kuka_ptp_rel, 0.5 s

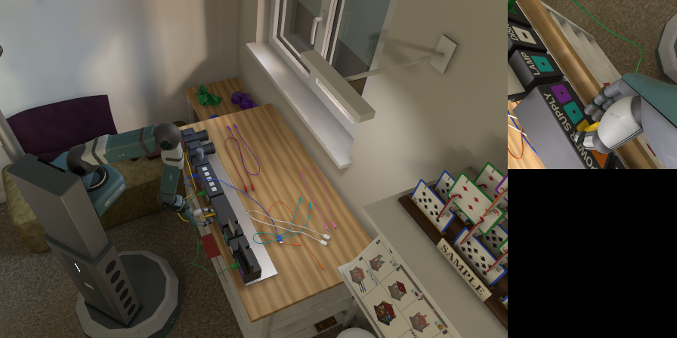R joints 60 64 129 -54 148, 292 -392 849, 73 -63 -27, -43 -11 -90, 29, tips 15 25 124, 21 69 125, 4 69 125. Torso joints 758. Base. Camera -577 -974 2351, 61 27 -75, 44 -90 4

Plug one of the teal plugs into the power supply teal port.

PTP_REL {A1 3.72, A2 -18.83, A3 4.51, A4 23.90, A5 -23.00}
GRIP(29.1)
